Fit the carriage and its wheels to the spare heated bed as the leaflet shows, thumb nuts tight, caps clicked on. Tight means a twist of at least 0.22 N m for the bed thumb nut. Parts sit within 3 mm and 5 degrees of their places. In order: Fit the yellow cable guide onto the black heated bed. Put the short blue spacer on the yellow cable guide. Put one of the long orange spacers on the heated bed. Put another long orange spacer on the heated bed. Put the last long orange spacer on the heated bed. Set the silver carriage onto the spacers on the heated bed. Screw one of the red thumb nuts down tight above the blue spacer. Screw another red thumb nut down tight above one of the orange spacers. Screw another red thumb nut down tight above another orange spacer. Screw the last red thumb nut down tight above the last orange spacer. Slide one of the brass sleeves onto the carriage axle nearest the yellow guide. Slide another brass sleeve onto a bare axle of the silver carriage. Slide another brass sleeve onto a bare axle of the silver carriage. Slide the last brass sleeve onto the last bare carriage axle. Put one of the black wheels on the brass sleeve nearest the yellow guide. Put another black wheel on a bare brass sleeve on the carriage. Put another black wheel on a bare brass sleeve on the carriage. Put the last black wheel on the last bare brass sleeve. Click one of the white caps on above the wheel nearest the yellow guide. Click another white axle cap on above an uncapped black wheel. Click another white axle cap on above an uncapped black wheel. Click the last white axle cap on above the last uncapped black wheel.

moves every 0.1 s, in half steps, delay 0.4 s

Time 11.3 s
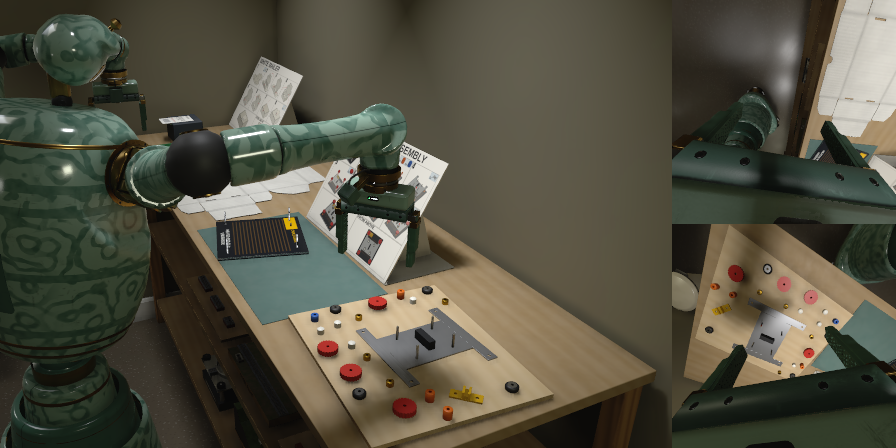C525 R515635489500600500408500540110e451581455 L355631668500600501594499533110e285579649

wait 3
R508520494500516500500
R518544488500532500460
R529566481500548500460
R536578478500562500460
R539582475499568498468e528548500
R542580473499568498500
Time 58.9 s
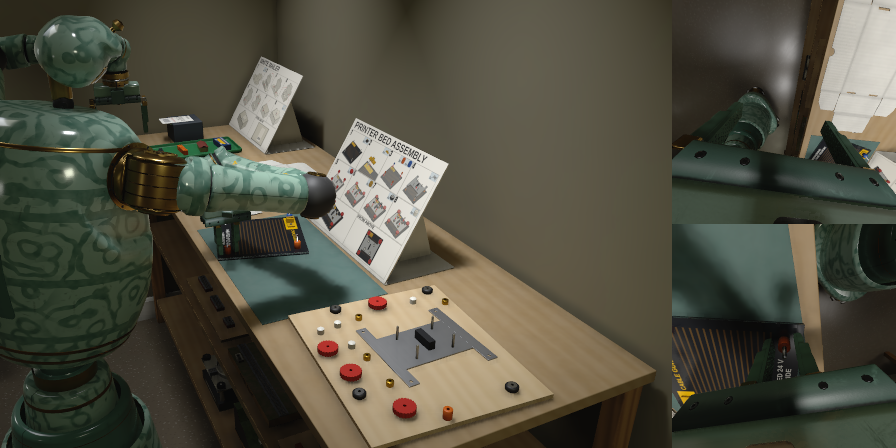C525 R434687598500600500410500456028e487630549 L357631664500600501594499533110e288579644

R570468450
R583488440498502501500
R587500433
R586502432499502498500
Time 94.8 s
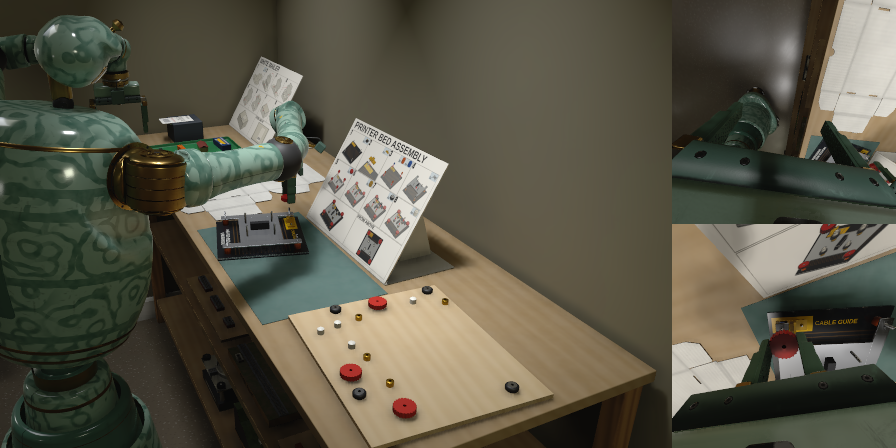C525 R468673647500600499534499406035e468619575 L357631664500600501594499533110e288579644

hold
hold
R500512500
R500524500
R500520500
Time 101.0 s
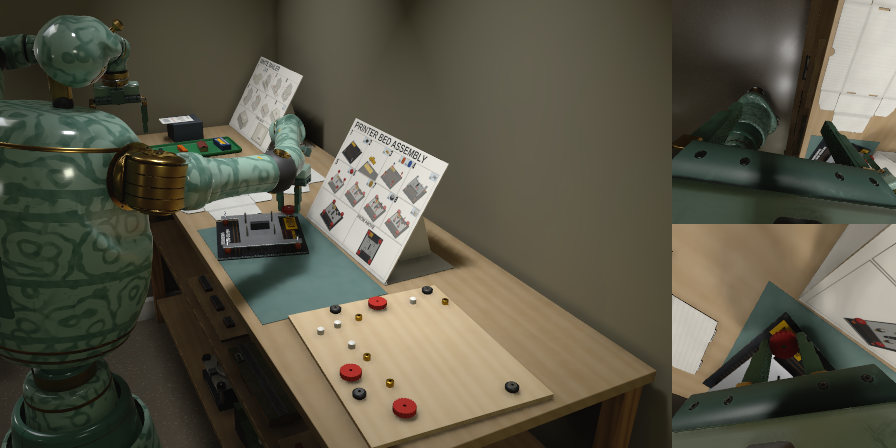C525 R469682647501600500595499470049e466627575 L357631664500600501594499533110e288579644

R499498498500408500500
R499498498500390500500
R499500498500388500500
R500498500500388500500
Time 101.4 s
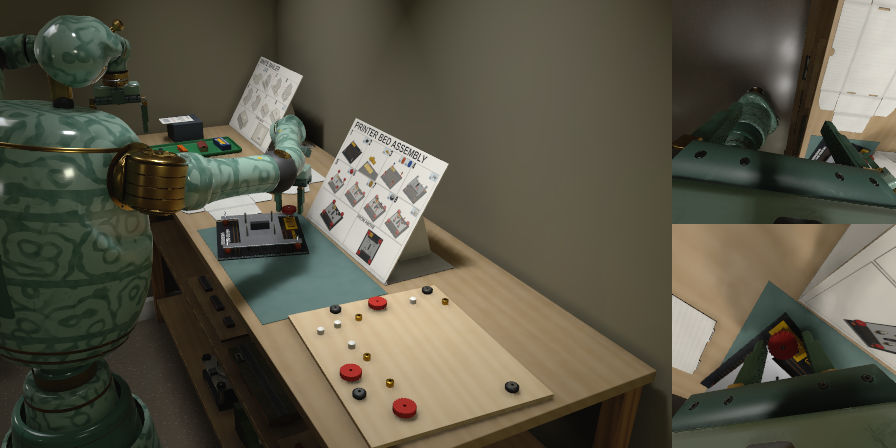C525 R469682647500600500598500478049e466626575 L357631664500600501594499533110e288579644

R500498500500388500500
R499498498502388499500
R499498498502386499500
R499500498500386500500
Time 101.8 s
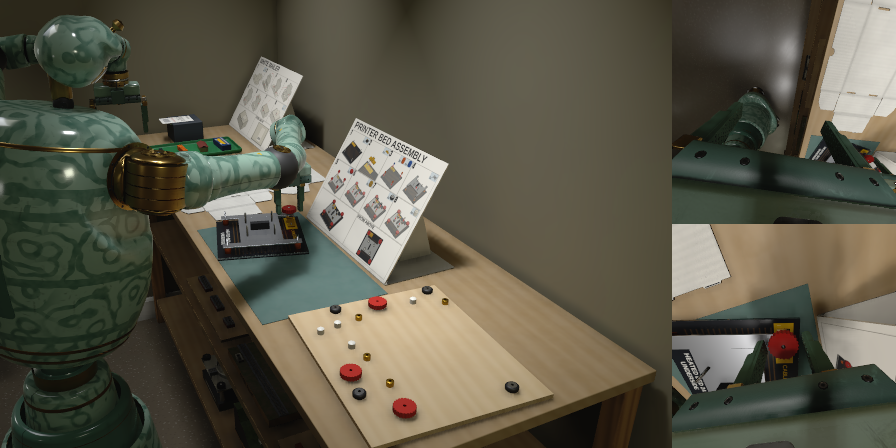C525 R468682647500600500583500556049e467623575 L357631664500600501594499533110e288579644

R500500500500388500500
R500498500500388500500
R500498497502388499500
R500498497502388499500
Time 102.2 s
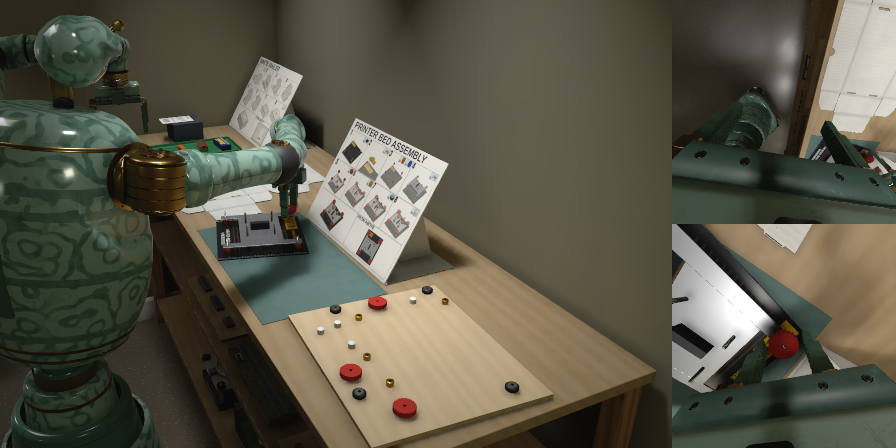C525 R468682647500600500513500599049e467620575 L357631664500600501594499533110e288579644

R500498497500388500500
R500498500500388500500
R500498500500388500500
R500498500500386500500
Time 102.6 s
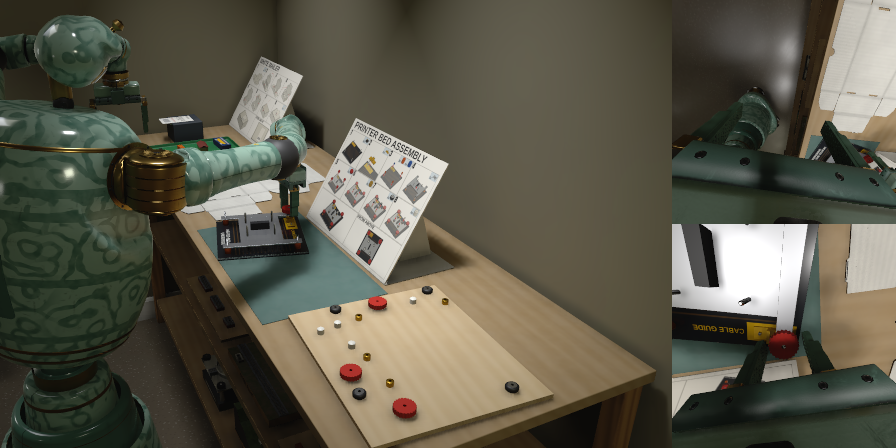C525 R468682647500600500435500576049e468618575 L357631664500600501594499533110e288579644

R499498498500386500500
R499500498501388502500
R500500500503388500500
R500498500502388499500
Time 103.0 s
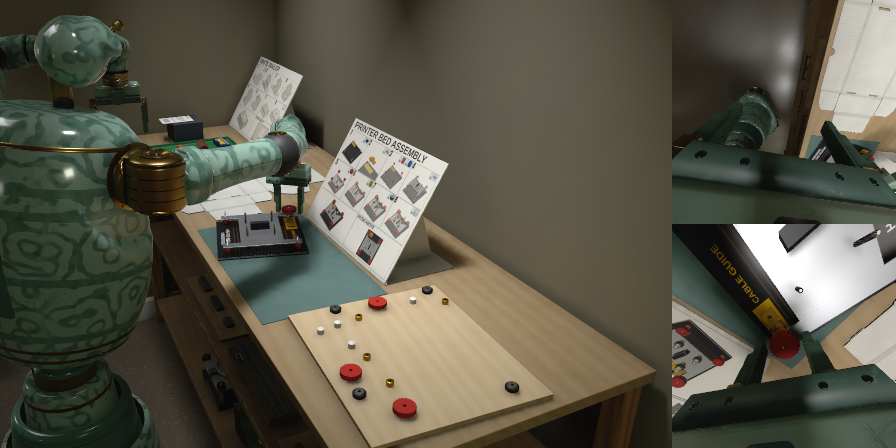C525 R469682647500600500400500502049e467616576 L357631664500600501594499533110e288579644

R499498498500388500500
R499498498500388500500
R499498498500388500500
R502498499500388500500
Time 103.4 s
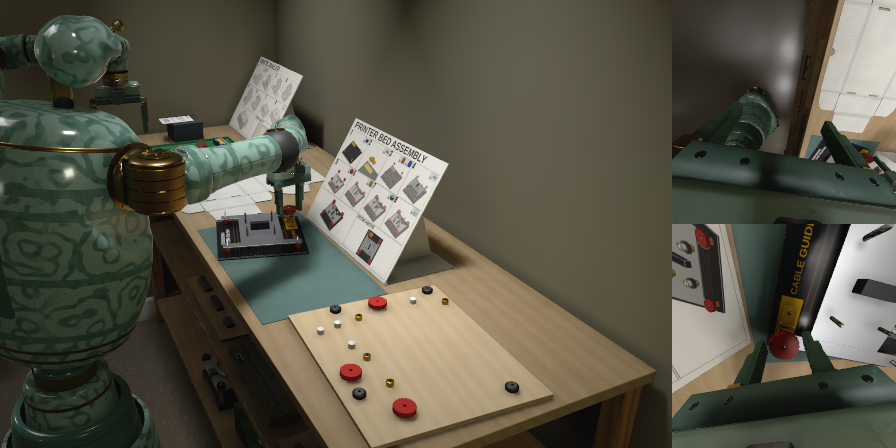C525 R469682647500600500433500426049e468614575 L357631664500600501594499533110e288579644

R500498500500398500460
R499498498500438500460
R499500498500478500462
hold
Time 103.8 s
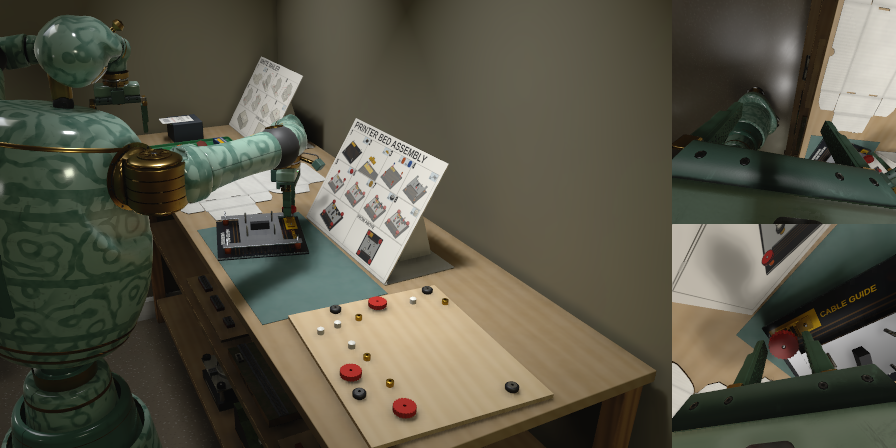C525 R468682647500600500510500401049e467613576 L357631664500600501594499533110e288579644

R499500498500512500500
R499500498500554500500
R499500498500594500500e503512497
R499500498500610500500
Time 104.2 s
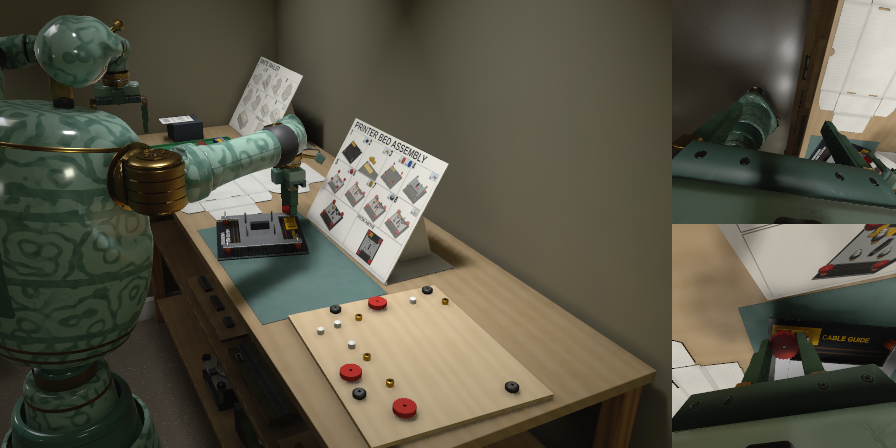C525 R469681647500600500547500412035e467612576 L357631664500600501594499533110e288579644

R499500498500612500500
R499500498500612500500
R499500498500614500500
R500500500500614500500
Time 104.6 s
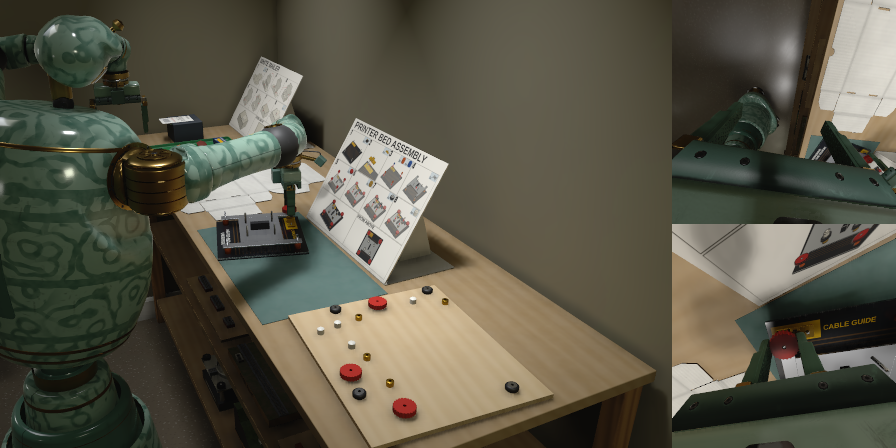C525 R469681647500600500501500400035e467614576 L357631664500600501594499533110e288579644

R498498501500614500500
R500498500500614500500
R500498500501612502500
R500498500501614502500
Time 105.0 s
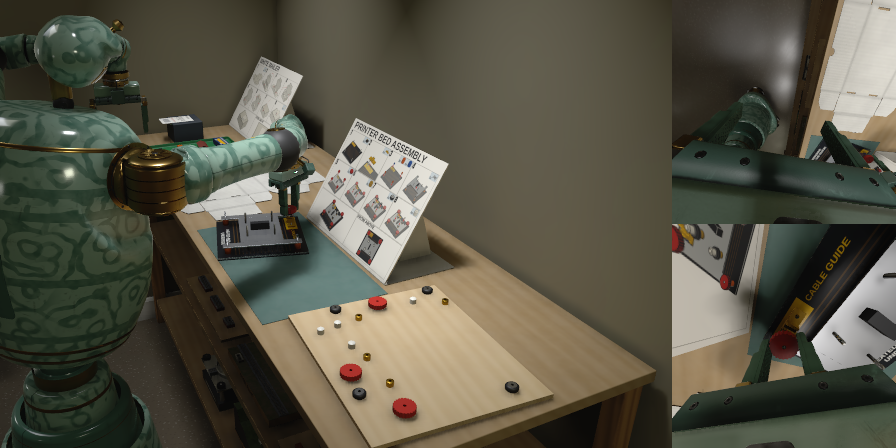C525 R469682647500600500426500433035e468615575 L357631664500600501594499533110e288579644

R501498502500614503500
R501498502501614502500
R501498502501614502500e500516500
R501498502500614500500
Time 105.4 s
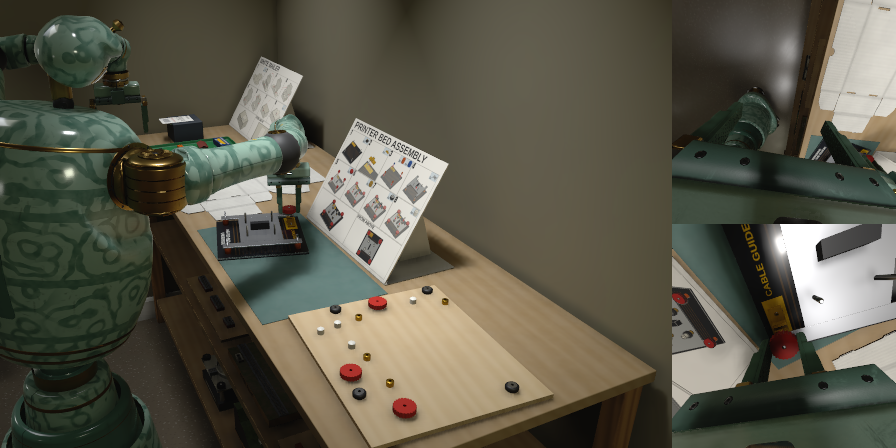C525 R468682647501600500401501511035e468616575 L357631664500600501594499533110e288579644

R501498502500612500500
R501498502500614500500
R503498500500614500500
R503498500500612500500
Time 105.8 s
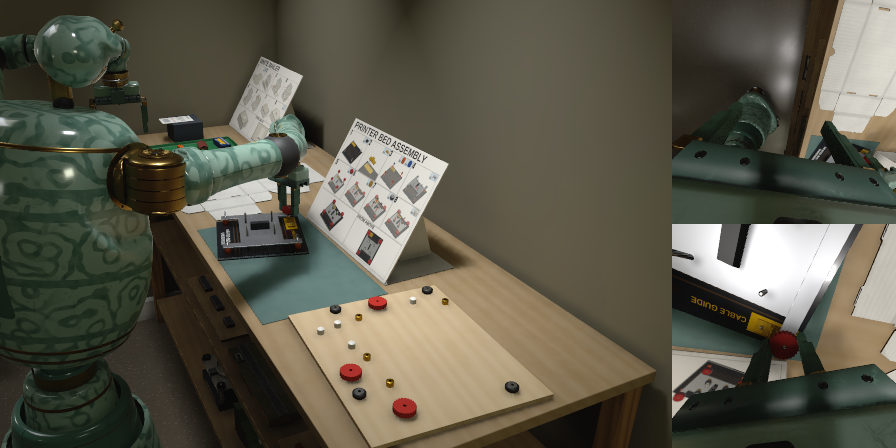C525 R468682647500600500443500582035e467619575 L357631664500600501594499534110e288579644

R503498500500614500500
R502498499500614500500
R502498499500614500500
R502498499500614500500
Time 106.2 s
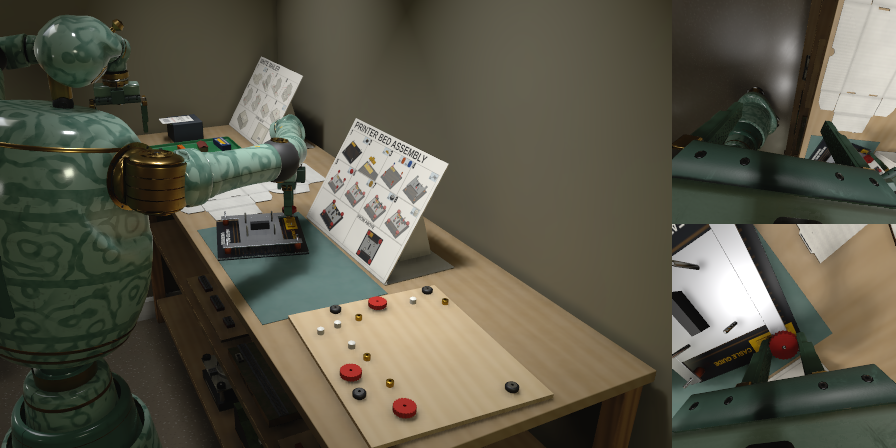C525 R468682647500600500524500597035e467621575 L357631664500600501594499534110e288579644

R502498499500614500500
R502498499501614502500
R502498499501602502500
R500498497501562502500
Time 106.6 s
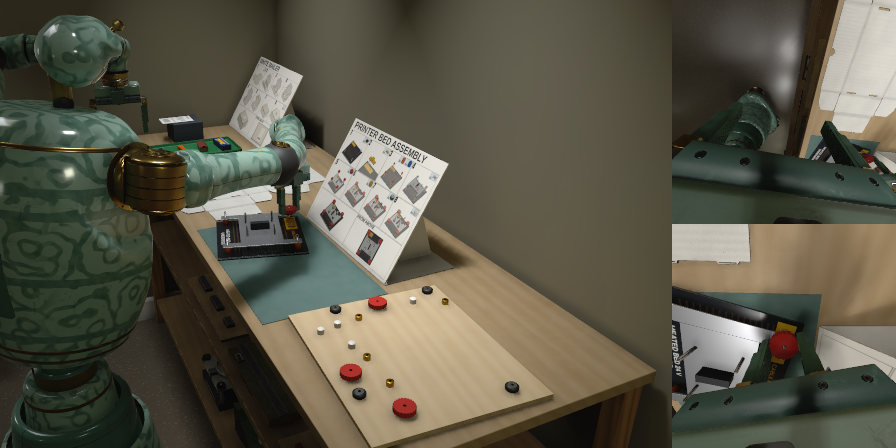C525 R468682647500600500589500545035e467623575 L357631664500600501594499534110e288579644

hold
R499498498
hold
R499498498500500503514
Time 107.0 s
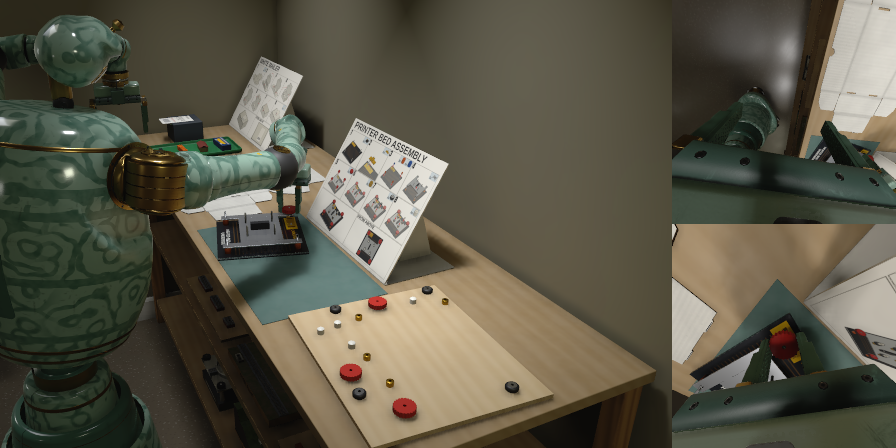C525 R468682647501600500596499471035e467625575 L357631664500600501594499534110e288579644

hold
R499498498501498502500
hold
R500498500500488500500
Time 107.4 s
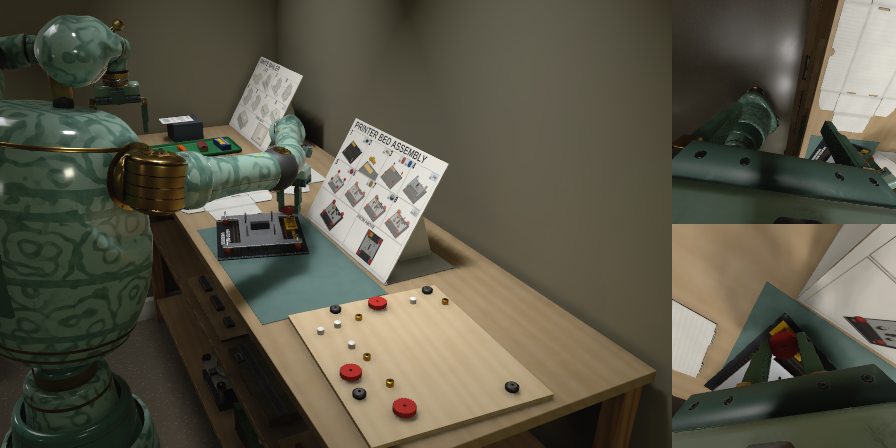C525 R469682647500600500594500467044e466625575 L357631664500600501594499533110e288579644

R500498500500448500500e498500501
R499498498500408500500
R499500498500390500500
R500498500502388499500
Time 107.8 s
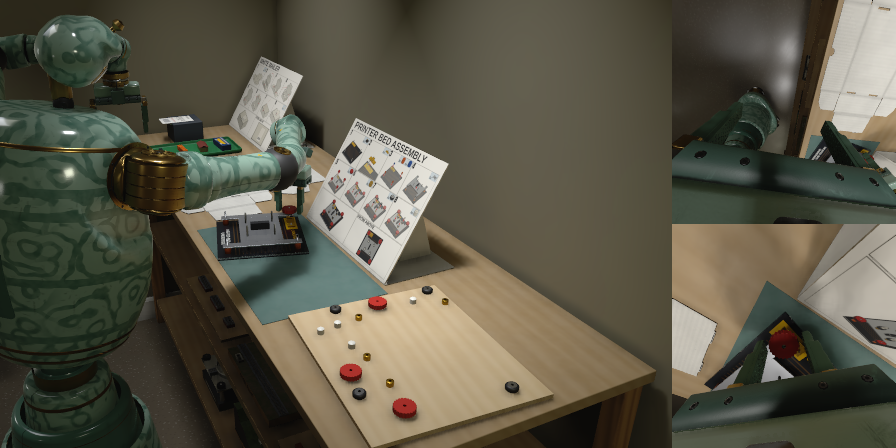C525 R469682647500600500595500470049e467625575 L357631664500600501594499533110e288579644

R499498498502388499500
R500500497502386499500
R502498499500386500500
R500498500499388498500
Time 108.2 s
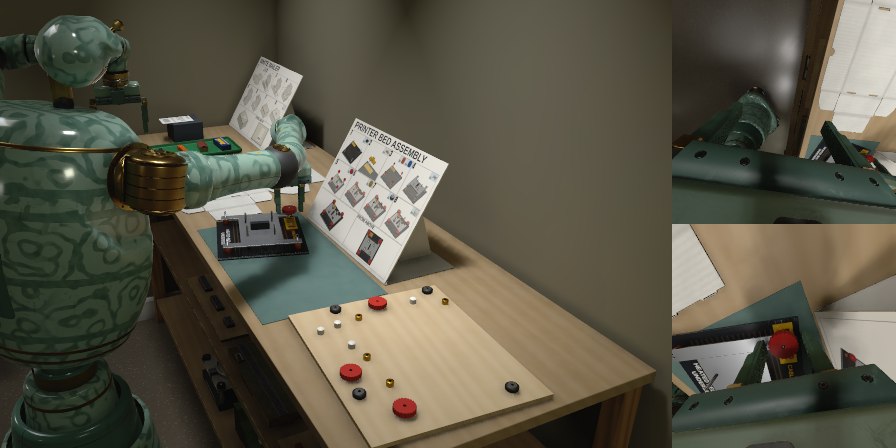C525 R468682647500600500590500544049e467623575 L357631664500600501594499533110e288579644

R497498500502388499500
R499498498502388499500
R502500499500388500500
R502500499500386500500
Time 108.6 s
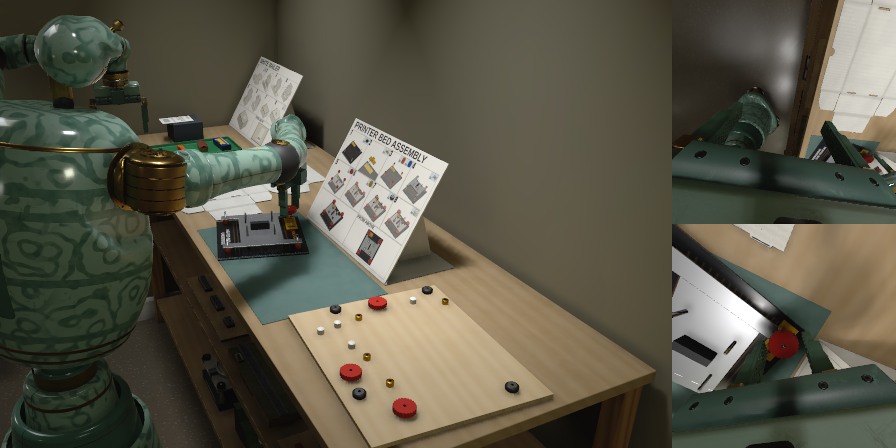C525 R469682647500600500527500596049e467620575 L357631664500600501594499533110e288579644

R499498498500386500500
R499498498502388499500
R500498500502388499500
R500498500500388500500
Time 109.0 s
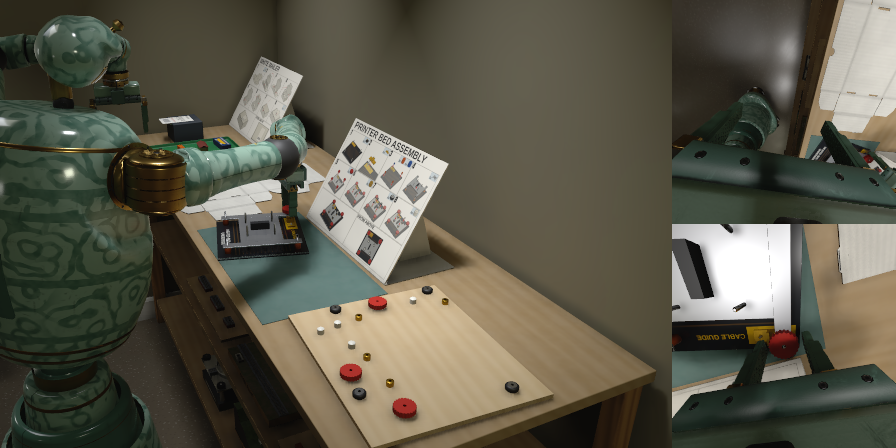C525 R469682647500600500445500584049e467618575 L357631664500600501594499533110e288579644

R499498498500388500500
R499500498500386500500
R502500499500386500500
R500498500500388500500e500500500
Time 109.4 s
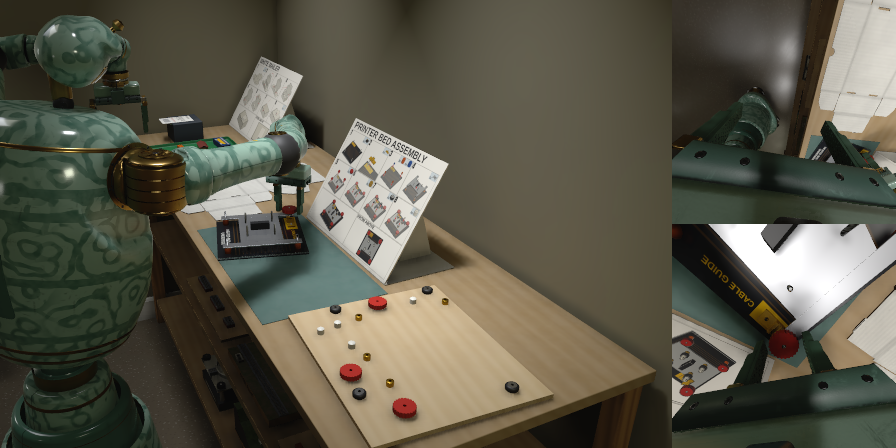C525 R469682647500600500401500515049e467616575 L357631664500600501594499533110e288579644

R499498498500388500500
R499500498500388500500
R500498500501388502500
R499498498500386500500
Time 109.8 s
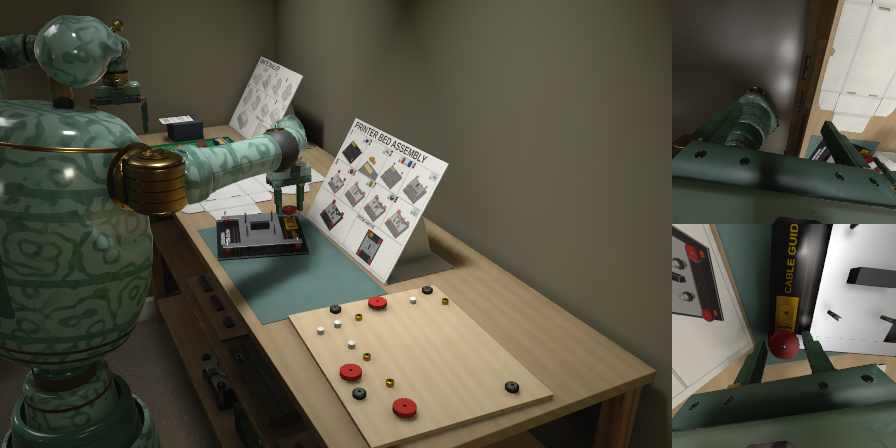C525 R469682647500600500424500435049e467615576 L357631664500600501594499533110e288580644

R499498498500386500500
R500498500500398500460
R500498500500440500460
R499500498500480500460
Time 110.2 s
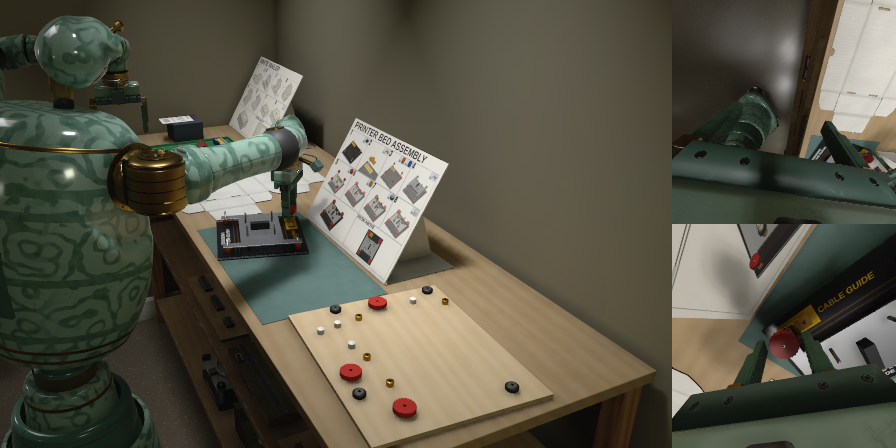C525 R468682647500600500498500400049e467614576 L357631664500600501594499533110e288580644

hold
R499500498500510500500
R499500498500552500500
R499500498500592500500
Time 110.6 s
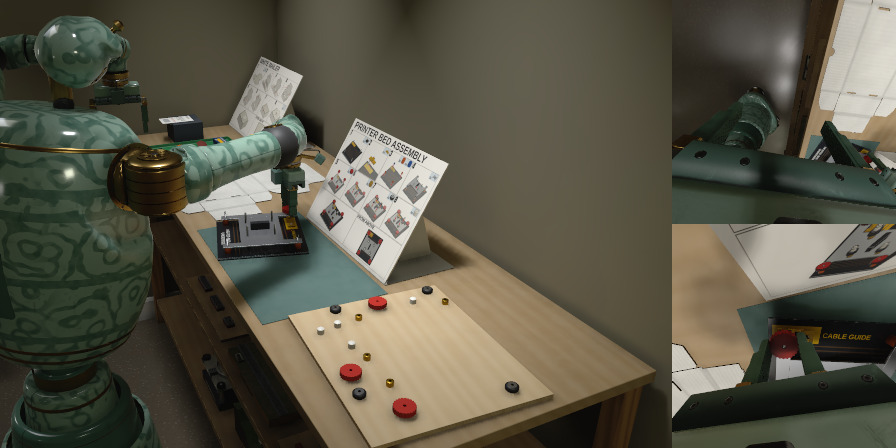C525 R469682647500600500545500411035e467613576 L357631664500600501594499533110e288580644

R499500498500608500500
R499500498500612500500
R499500498500612500500
R499500498500612500500
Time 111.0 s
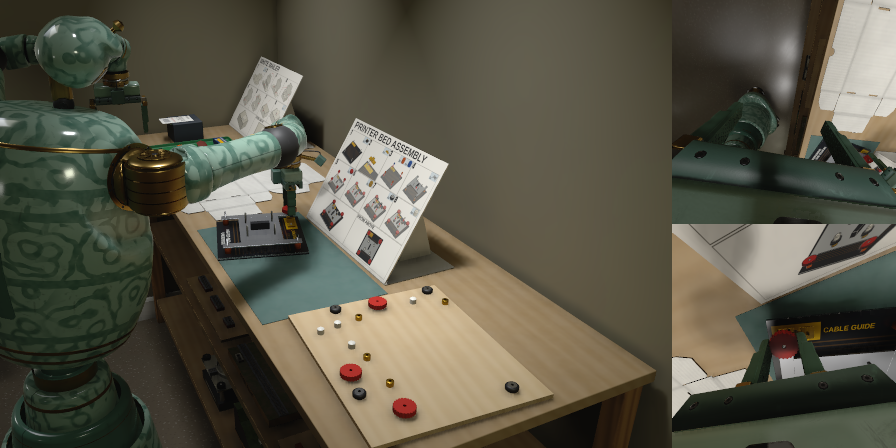C525 R469682647500600500510500401035e467613576 L357631664500600501594499533110e288580644

R500498500500614500500
R500498500500614500500e500514497
R500498500500612500500
R500498500500612500500
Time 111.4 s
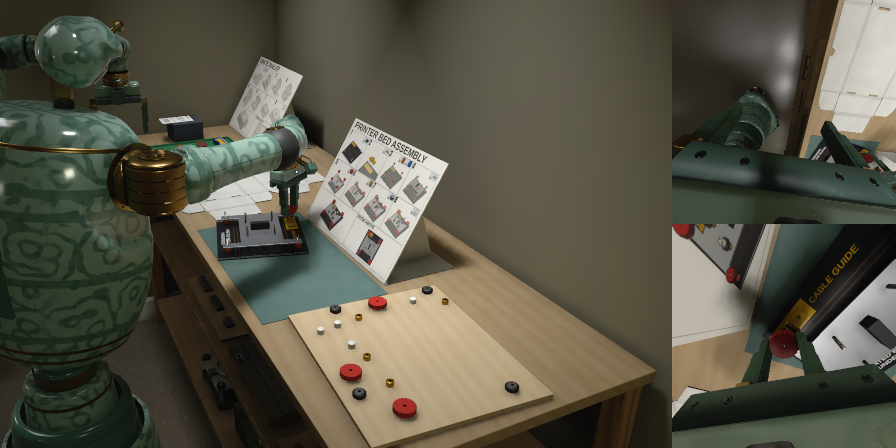C525 R469682647500600500433500426035e467614576 L357631664500600501594499533110e288580644

R500498500500612500500
R500498500500612500500
R500498500500612500500
R500498500500612500500
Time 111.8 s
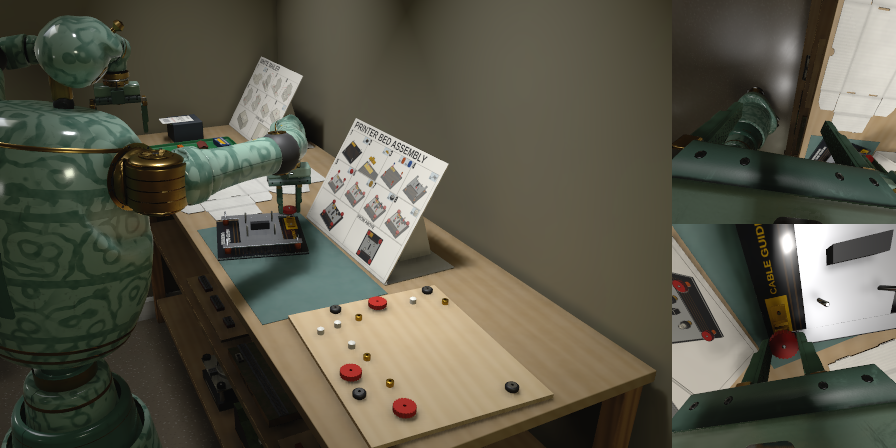C525 R468682647500600500400500501035e467617575 L357631664500600501594499533110e288580644

R500498500500612500500
R500498500500612500500
R500498500500614500500
R500498500500614500500
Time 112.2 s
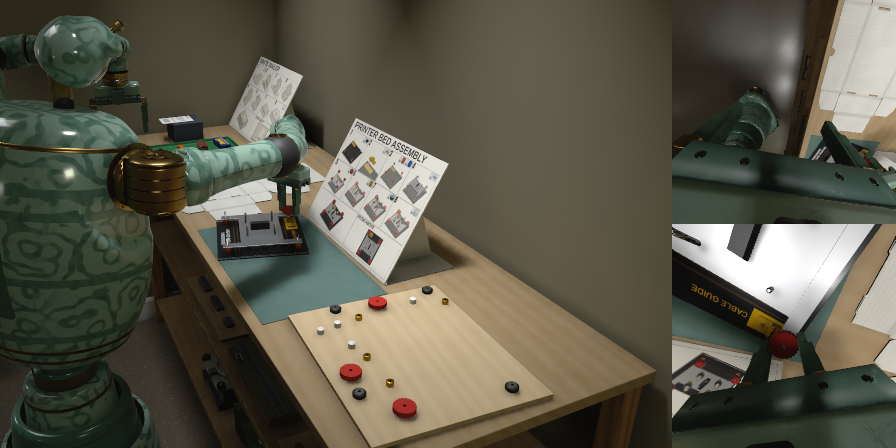C525 R468682647500600500434500575035e468618575 L357631664500600501594499533110e288580644

R500498500500612503500
R500498500500612503500
R500498500500612500500
R500498500498612501500e494516499
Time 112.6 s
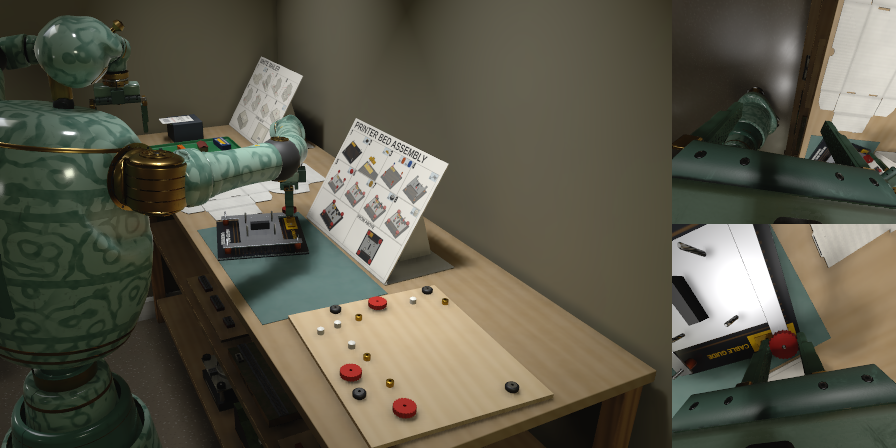C525 R468682647501600500513500599035e468620575 L357631664500600501594499533110e288580644

R500498500498612501500
R500498500500612500500
R500498500501612502500
R500498500501602502500
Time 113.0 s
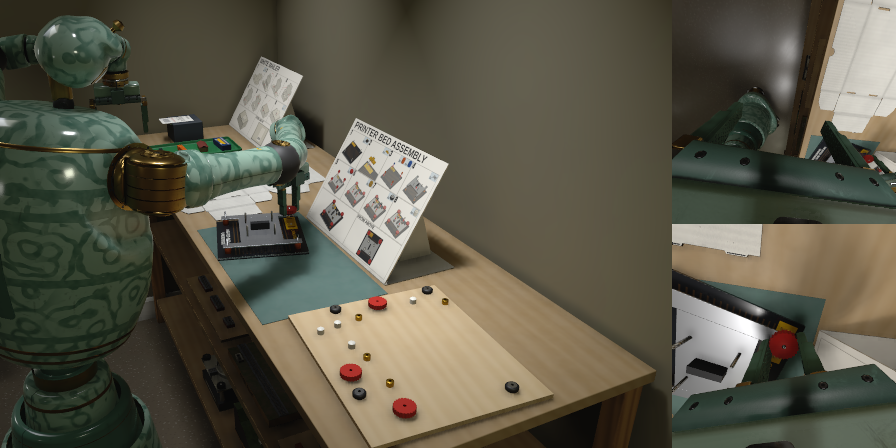C525 R468682647500600500582500557035e467623575 L357631664500600501594499533110e288580644

R500498500501562502500
hold
hold
R500498500501500502513
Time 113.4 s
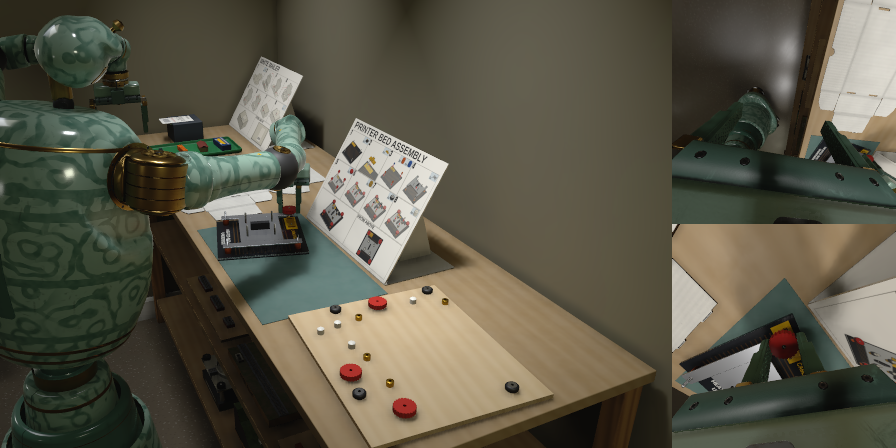C525 R468682647501600500598499479035e466625575 L357631664500600501594499534110e288580644

hold
hold
R499500498500470500500
R499498498500424500500
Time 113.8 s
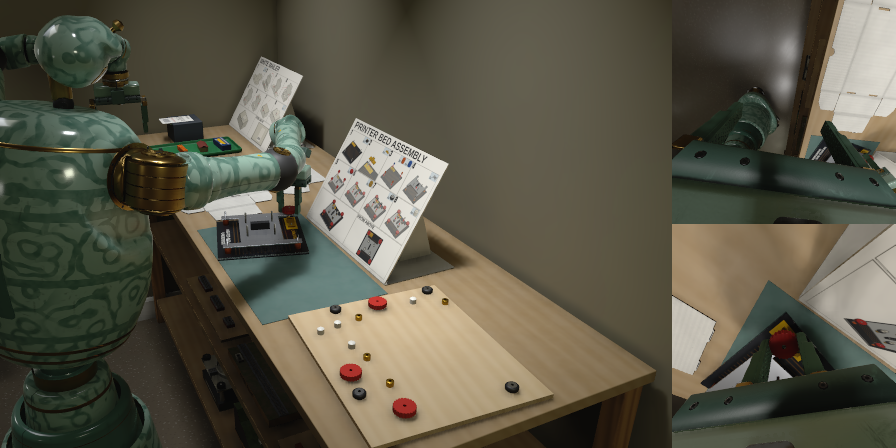C525 R469682647501600500596499470049e466625575 L357631664500600501594499533110e288580644

R499498498500396500500
R499498498500388500500
R500500500500388500500
R500498500500388500500
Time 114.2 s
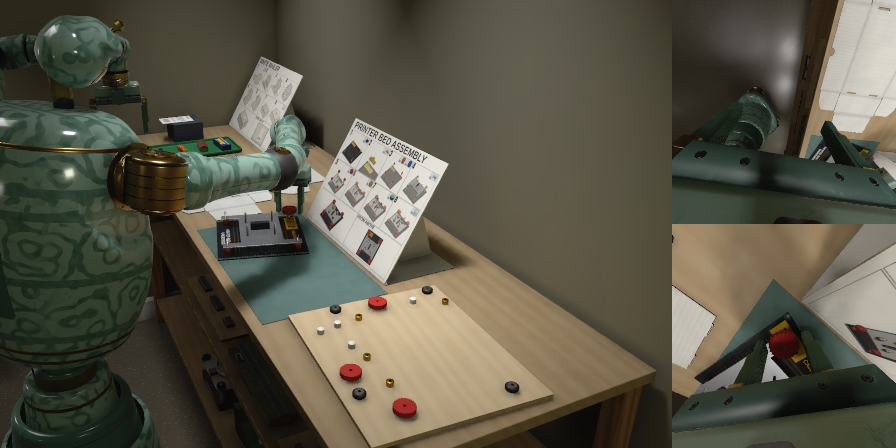C525 R468682647500600500600500496048e467625575 L357631664500600501594499533110e288580644

R499498498502388499500
R500498497502388499500
R502498499500388500500
R500498500500388500500
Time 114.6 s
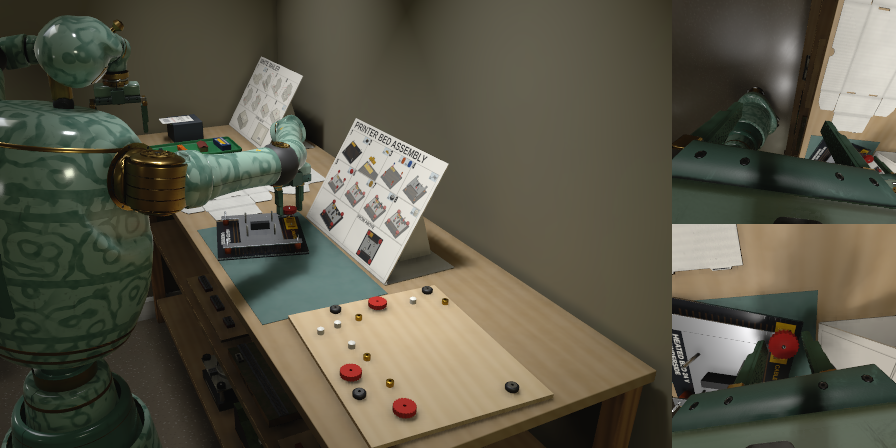C525 R469682647500600500570500572048e467622575 L357631664500600501594499533110e288580644

R497500500500386500500
R499498498500386500500
R499498498502388499500
R499500498502388499500
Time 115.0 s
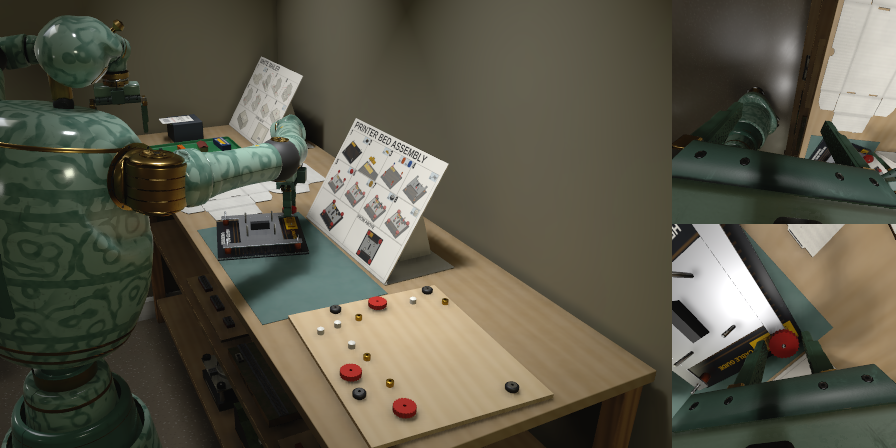C525 R469682647500600500493500600048e467619575 L357631664500600501594499533110e288580644

R502498499500388500500
R502498499500388500500e498498501
R499498498500388500500
R499500498500388500500
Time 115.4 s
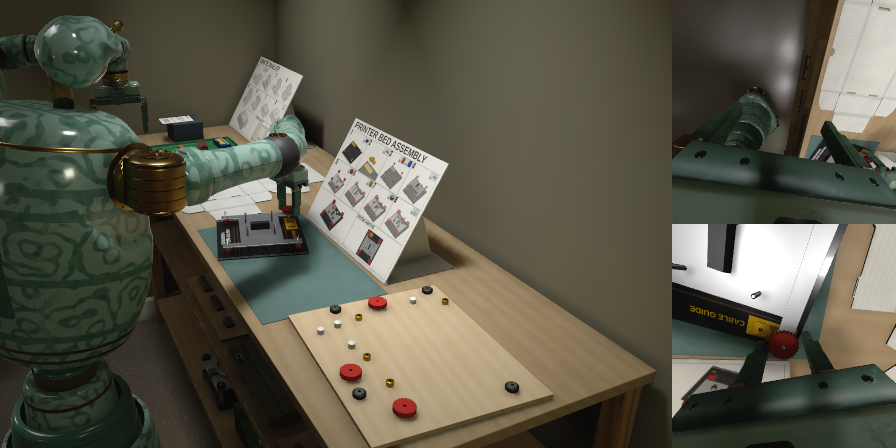C525 R468682647501600500420500560048e468617575 L357631664500600501594499533110e288580644

R500498500500388500500
R500500500500386500500
R499498498500386500500
R499498498501388502500
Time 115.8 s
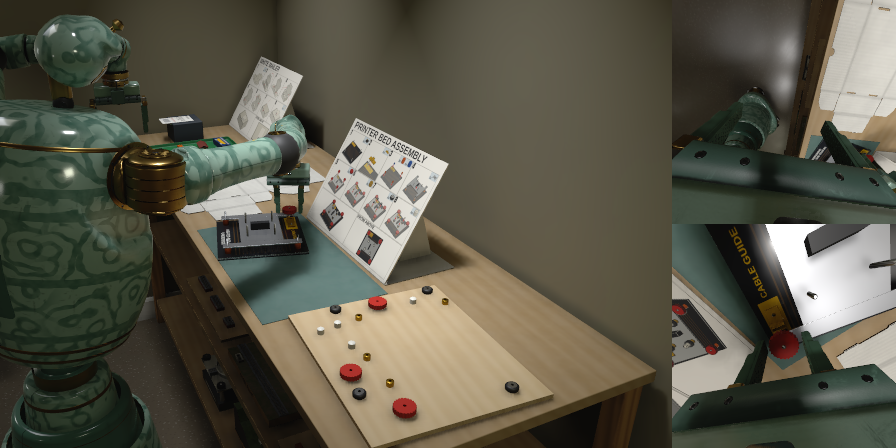C525 R468682647500600500402500480048e467616575 L357631664500600501594499533110e288579644

R500498500501388502500
R500500500500388500500
R499498498500388500500
R499498498502388499460
